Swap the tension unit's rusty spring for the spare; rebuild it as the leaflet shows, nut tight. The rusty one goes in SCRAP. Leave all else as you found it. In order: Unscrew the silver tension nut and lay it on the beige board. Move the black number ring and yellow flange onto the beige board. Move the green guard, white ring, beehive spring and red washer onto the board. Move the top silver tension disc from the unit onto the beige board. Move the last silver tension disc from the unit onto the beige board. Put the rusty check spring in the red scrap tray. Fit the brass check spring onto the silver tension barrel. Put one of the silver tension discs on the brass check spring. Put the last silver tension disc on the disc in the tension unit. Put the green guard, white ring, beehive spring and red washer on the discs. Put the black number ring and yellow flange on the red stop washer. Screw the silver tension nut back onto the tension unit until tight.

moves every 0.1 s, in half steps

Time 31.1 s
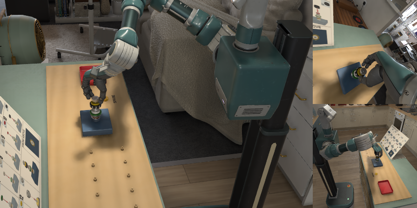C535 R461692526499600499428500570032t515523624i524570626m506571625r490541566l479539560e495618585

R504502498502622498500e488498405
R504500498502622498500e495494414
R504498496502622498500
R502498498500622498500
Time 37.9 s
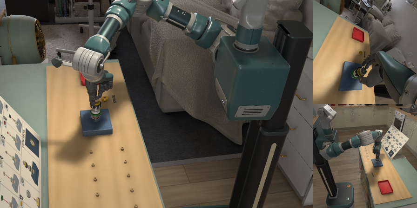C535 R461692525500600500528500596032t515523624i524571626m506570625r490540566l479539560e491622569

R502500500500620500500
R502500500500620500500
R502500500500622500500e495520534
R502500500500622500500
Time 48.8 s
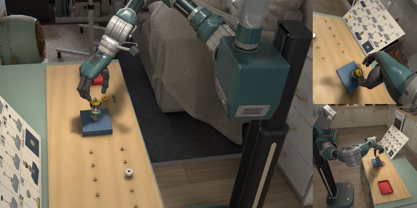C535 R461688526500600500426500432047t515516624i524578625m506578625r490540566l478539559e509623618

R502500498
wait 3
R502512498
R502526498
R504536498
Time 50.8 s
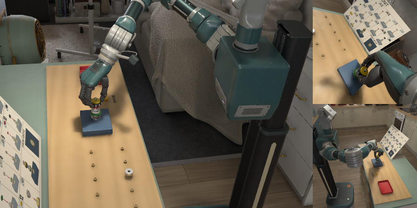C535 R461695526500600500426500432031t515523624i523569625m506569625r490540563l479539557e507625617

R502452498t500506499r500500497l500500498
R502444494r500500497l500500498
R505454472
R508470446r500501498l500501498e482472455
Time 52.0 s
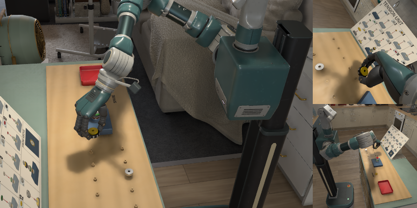C535 R464696482500600501426501432031t514523624i523568625m506569625r490541558l478541553e493619579

R508556442
R505552464
R503538482
R504526492
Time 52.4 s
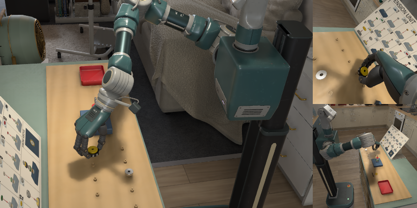C535 R465706475500600501426500432031t514523624i523568625m506569625r490541558l478541553e490624569

R504516496
R502510498
hold
hold
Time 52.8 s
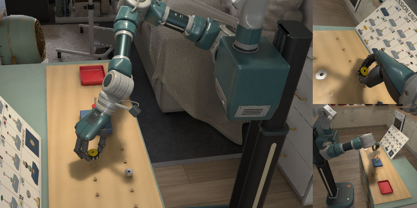C535 R465708475500600500426500432031t514523624i523568625m506569625r490541558l478541553e489626568

hold
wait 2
R502512498
R502526496e490530500
R502534496e486544503
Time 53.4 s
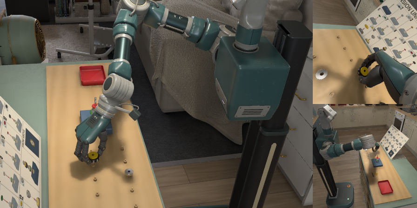C535 R465711475500600500427500432031t514523624i523568625m506569625r490541558l478541553e489629568

R500532498t501505499i500498500m500497499r500501499e488540504
R502524500t500502500i500499500m500499500r500501500
R502516498t500499500i500501500m500501500r500499500
R504508498t500499500i500501500m500502500r500499500
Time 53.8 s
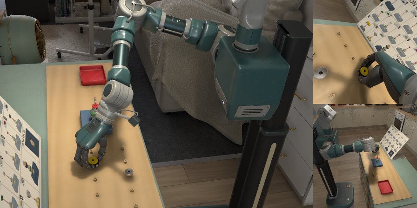C535 R465716475500600500426500432033t515522624i524569625m506570626r490541558l478541553e487634568

Rt500498500i500502500m500502500
Rt500498500i500503500m500503500
Rt500494500i500506500m500506500r500500501l500500501
Rt500495500i500507500m500507500r500500503
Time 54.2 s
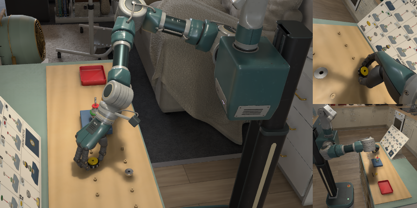C535 R465716475500600500426500432041t514518624i524574625m506574626r490541558l478541553e487635568

Rm500505500r500499504l501497503
Rl501498504
Rr500500502l500499503
R502496498r500500502l500500502
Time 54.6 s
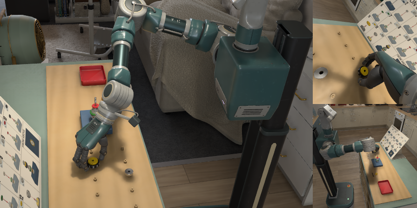C535 R465716475500600500426500432047t514516624i524578625m506578626r490540562l478539557e487635568

R502486498r500500502l500500502
R502470498t501499500i500501500r500500502
R502444504m500501500r500500502l500500502
R501420514r500500502
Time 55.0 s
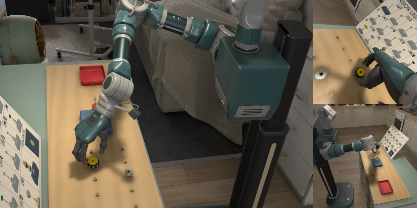C535 R465707476500600500426500432048t515515624i524578625m506578626r490540565l478539559e488631569

R499410532
R498414554
R495426574l501500500
R495438586
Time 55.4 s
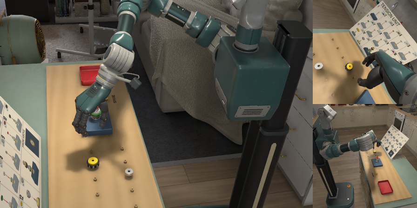C535 R464690489500600500426500432049t515515624i524578625m506579626r490540566l479539559e493622583

R494454594e533484593
R494466600e536492595
R494480602e538506596
R494490600e541518594
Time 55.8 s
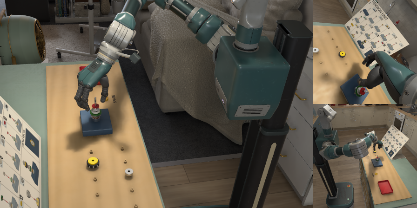C535 R462684510500600500426500432049t515515624i524578625m506579626r490540566l479539559e501620603

R497500588e537522579
R497508572e532522563
R498514548
R499518528
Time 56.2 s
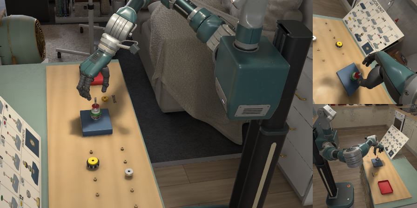C535 R461686525500600500426500432049t515515624i524578625m506579626r490540566l479539559e507624617

R502514512
R502510504
hold
hold
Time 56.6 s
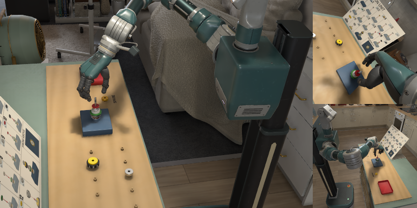C535 R461688526500600500426500432049t515515624i524578625m506579626r490540566l479539559e508626619

hold
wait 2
R502514498
R502532498
R502552498
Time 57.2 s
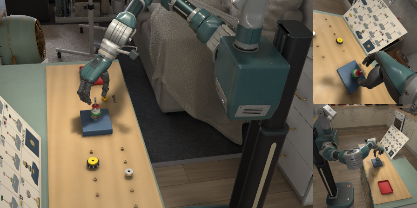C535 R461692526500600500426500432049t515515624i524578625m506579626r490540566l479539559e507627618

R502562498
R502558498
R502546498t500503500i500497500m500497500e492516498
R504530498t500505500i500495500m500494500
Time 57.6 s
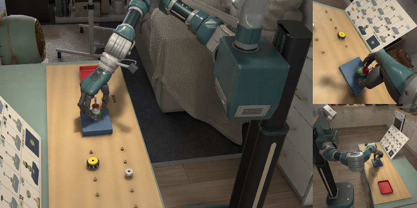C535 R461704526500600500426500432046t515516624i524577625m506577626r490540566l479539559e504632617

R504516498i500495500
R502508498t500504500i500495500m500494500
Rt500504500i500495500m500494500
Rt500504500i500495500m500494500
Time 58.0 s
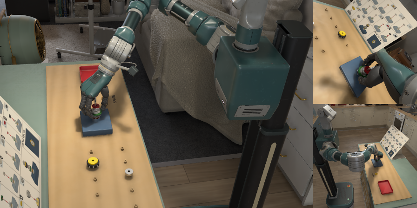C535 R461706526500600500426500432035t515521624i524571625m506571626r490540566l479539559e504633617

Rt500504500i500495500m500499500
Rt500501500i500499500m500498499
Rt500505499i500498499m500496498r500500499l500500499
Rt500506498r500500497l500500497
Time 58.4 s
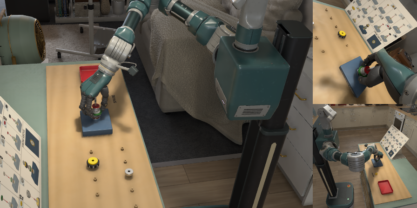C535 R461706526500600500426500432033t516522625i524570625m506570625r490540565l479539559e504633617

Rt500505499
R502496500r500500497
R502482498r500500497l500501498
R502464498i499498500
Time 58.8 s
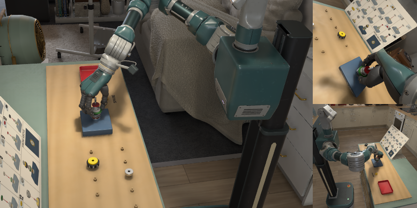C535 R461703526500600500426500432033t516522624i524570625m506570625r490540561l479540556e504632617

R504448498r500501498l500501498
R502440498
R502438498t500505499r500501499l500500499
R502440496i500497499r500501499e512474500
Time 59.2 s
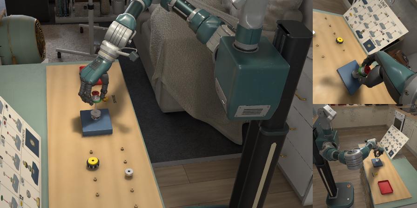C535 R461691526500600500426500432033t516522624i523570625m506570625r490541560l478540554e507628618

R503448482l500500499e502472488
R503462462r500501499
R503484432t500506499
R503506408
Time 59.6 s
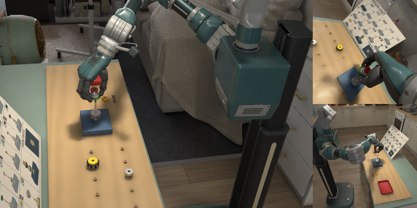C535 R461685516500600500426500432032t516522624i524569625m506569625r490542559l478540553e504622612

R504528400e455492412
R506542404
R505554414r500500499l501501499
R505562426t500507499
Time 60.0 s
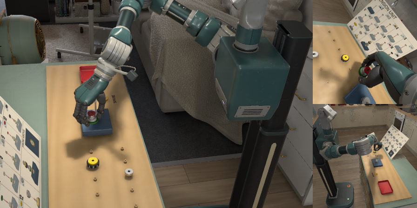C535 R461695496500600501426501432032t516522624i524569625m506569625r490542558l479541553e495623593

R504564448
R503558468
R503542484
R504528492
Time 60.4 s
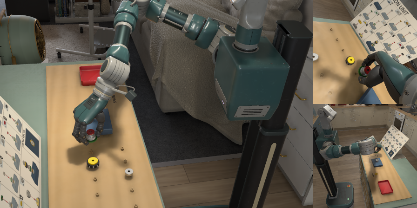C535 R461706490500600501426500432032t516522624i524569625m506569625r490542558l479541553e490629584

R504516496
R502510498
hold
R502500498
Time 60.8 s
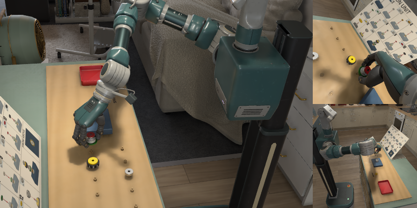C535 R461708490500600500426500432032t516522624i524569625m506569625r490542558l479541553e490630584

hold
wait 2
R502514498
R502530496498502500500e494514492
R502540496
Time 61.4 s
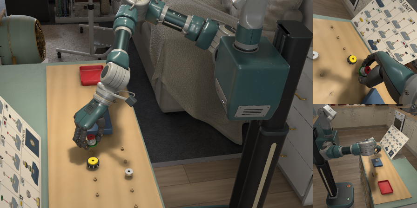C535 R461711490500600500426500433032t516522624i524569625m506569625r490542558l479541553e489632583

R502538496500500500500t500505499m500497500
R504530498t500502500i500499500m500499500
R502518498t500499500i500501500m500501500
Rt500499500i500502500
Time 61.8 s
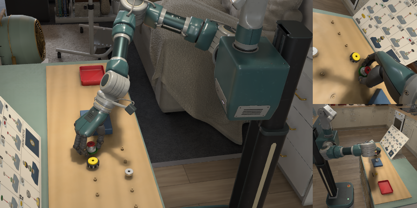C535 R461717489500600500426500433034t515521624i524569625m506570626r490542558l479541553e488636582

R502502498t500498500i500502500m500502500
Rt500498500i500503500m500503500
Rt500494500i500506500m500507500r500500501l500499501
Rt500495500i500507500m500507500r500498503l500500503
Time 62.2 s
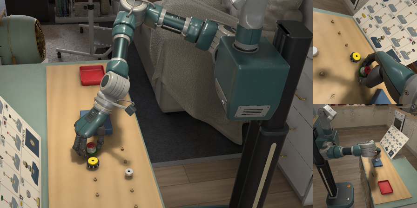C535 R461718489500600500426500433040t515518624i524573625m507574626r490542558l479541553e488636582

Rr500497504
Rr500497504l500499503
R502498500r500499503l500499502
R502496500
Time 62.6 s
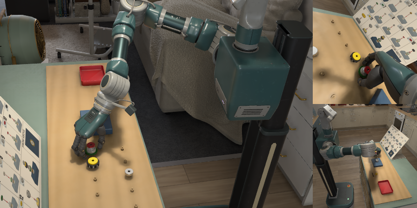C535 R461717489500600500426500433049t515515624i524578625m507579626r490539563l479540556e488636582

R502486498r500500502l500500502
R502474498r500500502
R502460498r500501501
R502452500r500501502l501499502
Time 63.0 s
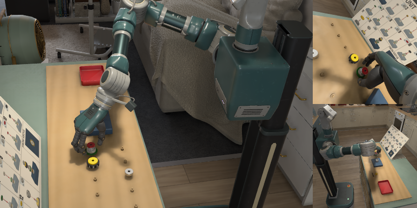C535 R461712489500600500426500433049t515515624i524578625m507579626r490539565l478540558e489633583

R502456498
R502470498l500499501
R502486498
hold
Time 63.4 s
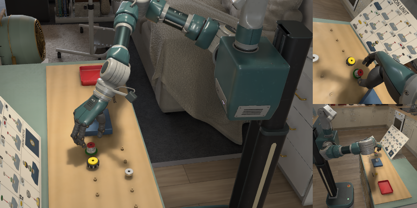C535 R461706489500600500426500433049t515515624i524578625m507579626r490540566l479539560e490629584

hold
hold
Rt500497501i499505502m499494497
Rt499488501i496514502m498481487
Rt500479500i495522500m499469469
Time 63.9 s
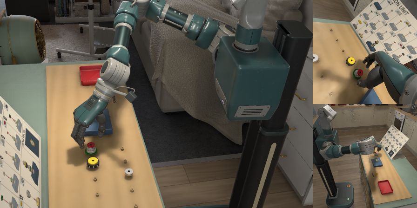C535 R461706489500600500426500433054t515508625i522588627m505566618r490540566l478539560e490629584

Rt500477498i494521497m501472455
Ri494513496m501484464
Ri496505498m501495480
Rm500499493
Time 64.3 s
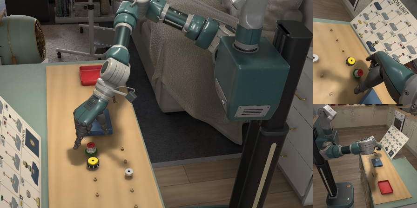C535 R461706489500600500426500433070t515488623i515603625m506543576r490540566l478539560e490629584

hold
R502494500t500502501i500496501
R502478502t500508501i500489501
R502458508t500511501i500489501
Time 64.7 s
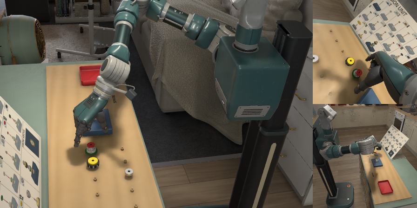C535 R461703490500600500426500433063t515492624i515597626m506543574r490540566l478539560e490628584

R501438524t500513501i500488496
R502426544i500488488
R499430570t500505499i501487483e535468571
R499444588t500501497i501489486
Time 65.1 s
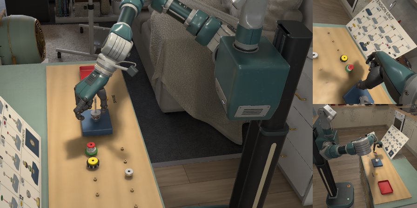C535 R461688502500600499426499433043t515504625i516580612m506543574r490540566l478539560e496621595

R498464598t500504494i500497493
R498484596t500510486i500497498
R499500582t501511484
R502512564t500510487e530516553
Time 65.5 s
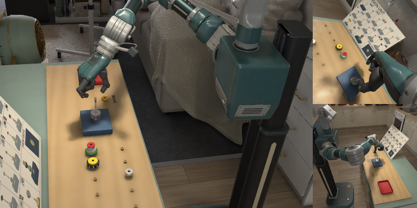C535 R460686521500600499426499433030t516515610i516576607m506543574r490540566l478539560e505624614

R503518540t499499502i500497499m500500499r500500499
R501518520t499498501i500499500m500501500
R502514508t500499499
R502508502t500504495i500498500m500500499l501500499
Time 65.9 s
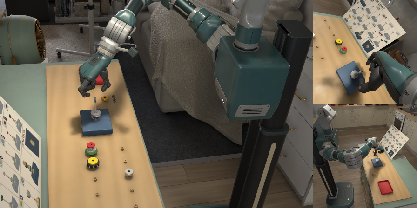C535 R460689526500600500426500433029t515515609i516574607m506544574r490540566l478539560e507626618

Rt501501497i500501501m500500501l501500500
Ri500501500
Rt500501500i500499500m500500499l500500499
Rt500501499i500501500m501500500l500500501
Rt500500501i500499499m500500499l500501500
Rt501501499i500501500m500500501r500500501l500500501
Rt500501499i500501500
hold
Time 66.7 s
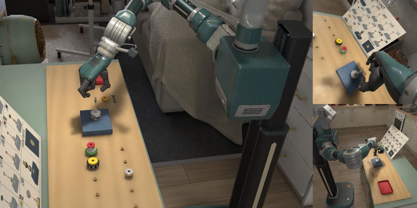C535 R460690526500600500426500433026t516518607i516575607m506544574r491540566l479539560e507626618

R502504498
R502518498
R502536498
R502558498
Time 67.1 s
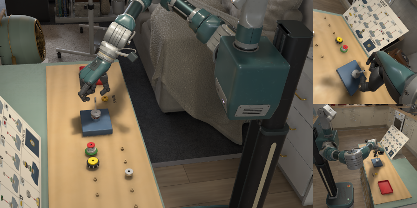C535 R460695526500600500426500433026t516518606i516575607m506544574r491540566l479539560e507627618

R502572498
R502568498
R502552498t500503500i500497500
R502534498t501504500i501495500e492512494
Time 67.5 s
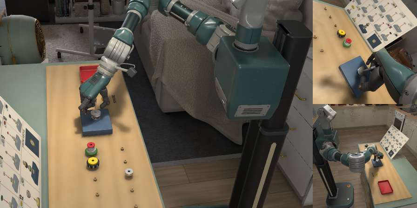C535 R460708526500600500426500433024t516519606i516574607m506544574r491540566l479539560e503634617

R502520498t501504500
Rt501503500i501495500
Ri500495500
Rt499497500i500495500
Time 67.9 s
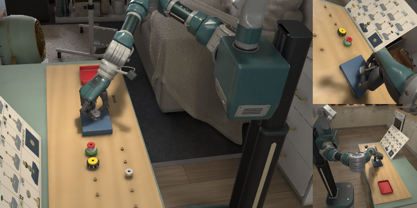C535 R460710526500600500426500433018t517523606i517568608m506544574r491540566l479539560e503634617

Rt500499500i500499500
Rt500503499i500498499m500500499r500501498l500500499
Rt501507499i501496498m500500497r500500497l501500497
Rt500507498i501495497
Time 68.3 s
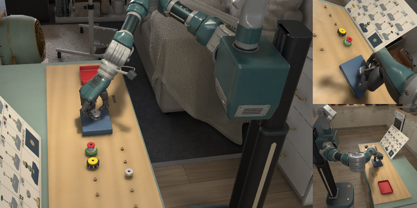C535 R460710526500600500426500433017t517524606i517567607m506544573r491540564l479539558e503634617

Rt500504499i501495498m500500497r500500497
R502498498i501495499m500500497r500500497l500500497
R502492498m500500497
R502480498t500504499i501494498m500500497r499500497
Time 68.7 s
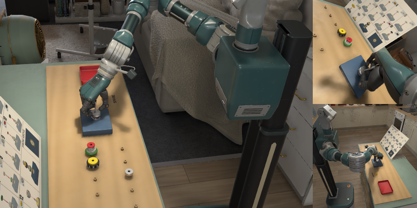C535 R460709526500600500426500433016t517524607i518567608m506544569r491540561l479539555e503634617

R502466498t500505498i501493497m500500497l500501498
R502450498
R502438498t500506498i501492497m500500497r500501498l500501498
R502434498
